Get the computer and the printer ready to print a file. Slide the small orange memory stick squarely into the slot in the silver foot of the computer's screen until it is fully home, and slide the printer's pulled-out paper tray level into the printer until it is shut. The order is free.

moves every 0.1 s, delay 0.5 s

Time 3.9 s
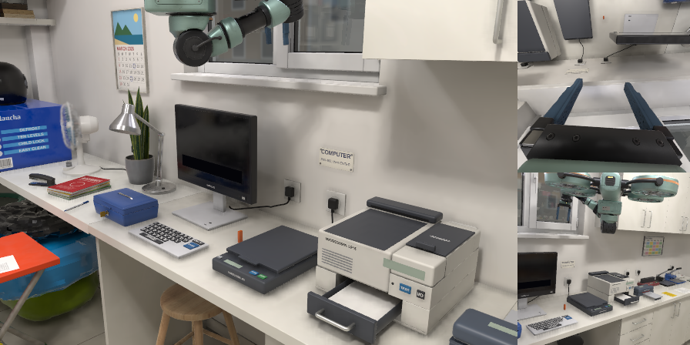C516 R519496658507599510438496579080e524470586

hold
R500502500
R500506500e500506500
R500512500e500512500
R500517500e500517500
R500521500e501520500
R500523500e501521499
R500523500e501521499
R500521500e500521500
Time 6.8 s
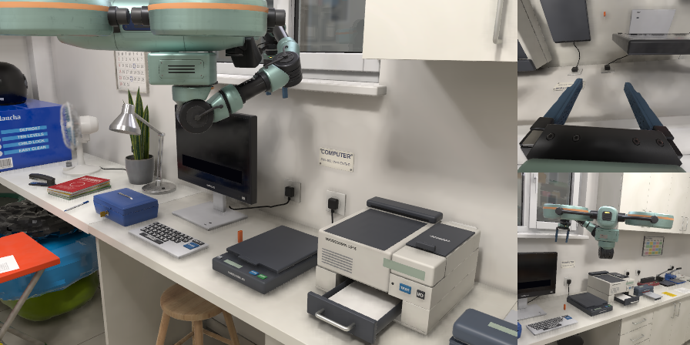C516 R519541658506599510438496579080e524515586

R500507497499503502500e501498496
R500515494497506504500e502498491
R501522490496509505500
R501528488496512507500
R500532487496514508500e510515488
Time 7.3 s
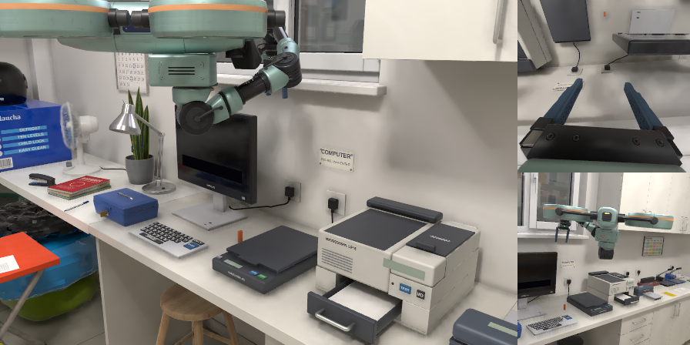C516 R519541658507599510438496579080e524515586

R499534486495515509500e508509485
R499534486496515510500e508511484
R499535486497515510500
R498535487497515510500
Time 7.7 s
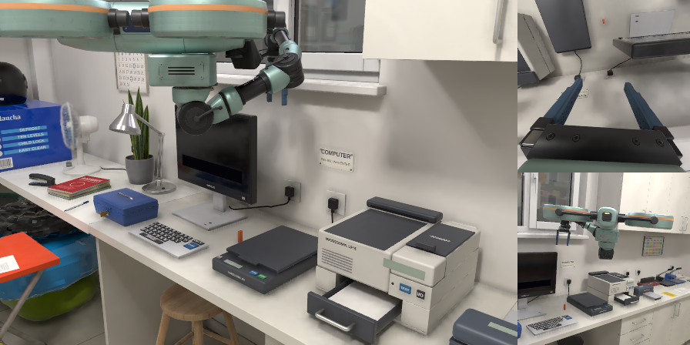C516 R519550654500600505450496586080e526517582

R497534488497515510500
R497534488498515509500
R497535488499515509500
R496535488499515509500
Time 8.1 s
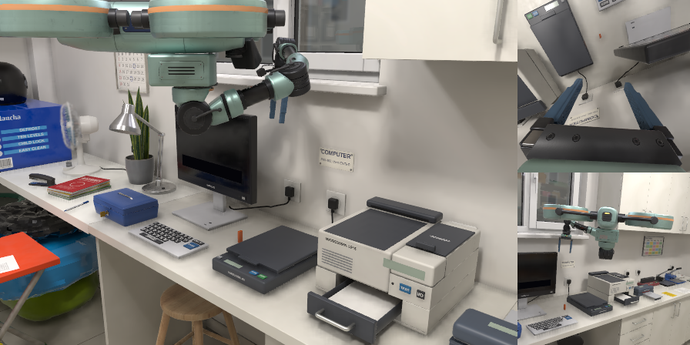C516 R519566648486599500471496596080e530523575

R495535489500515509500
R494535491501515509500
R493535491501516509500
R491535491501516509500
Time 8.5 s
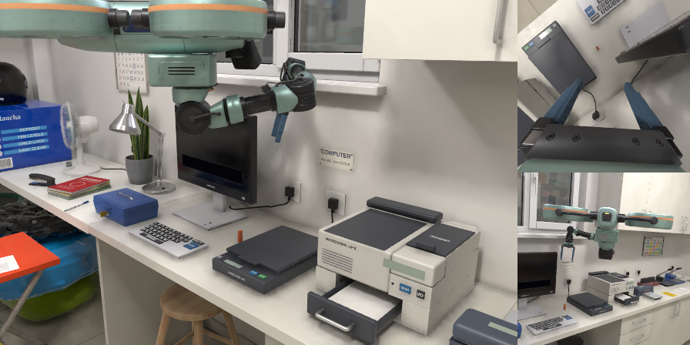C516 R517581642472596502494496600080e533534567

R490536491502516508500
R488537492502516507500
R484537493502517506500
R479538495502517505500
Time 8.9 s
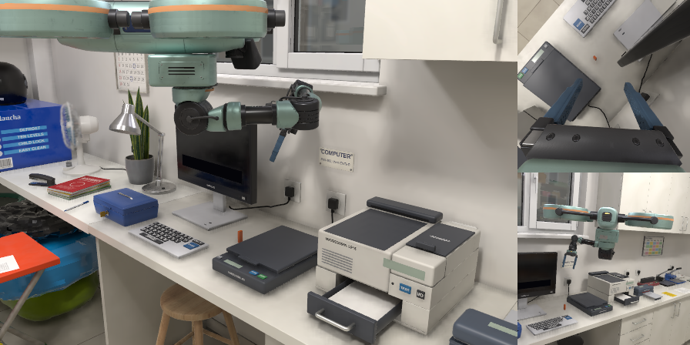C516 R515597638461591510519497598080e534546556

R474539497501516503500
R467535501499515500500
R460530504498512497500
R456523508495507494500
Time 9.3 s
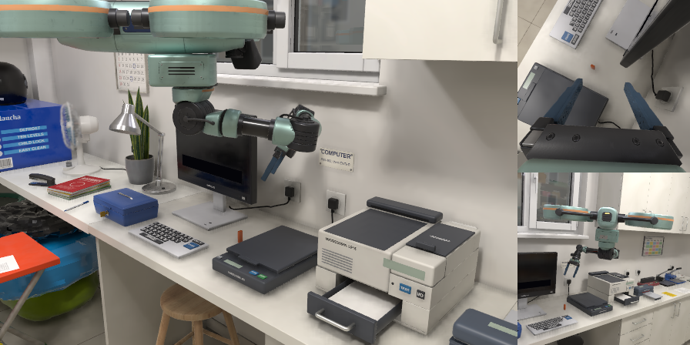C516 R509613634455586524543498590080e531558544

R456518510492504492500
R466524508493503493500
R480533504495504495500e497519523
R498535497500506500500e489526494
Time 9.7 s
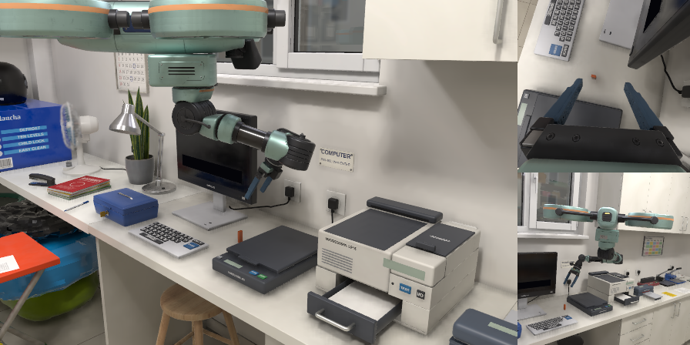C516 R495628634461586533562498579080e528566539

R512532492504507505500e486522471
R515524492505506505500e488514470
R511516494503504503500e491509480
R505508497502502502500e495504490
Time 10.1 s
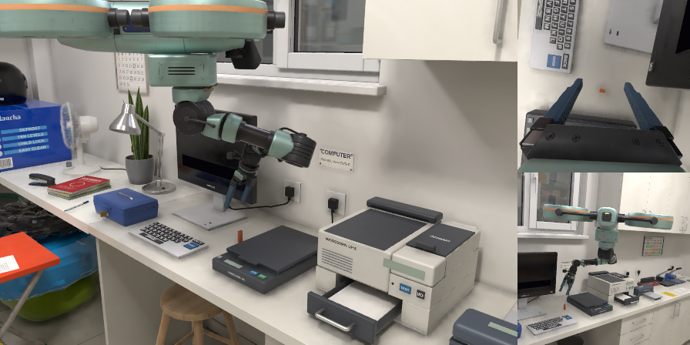C516 R480640638471592526566499575080e530570553

R502503499e499500497
hold
hold
R500508500499499500460
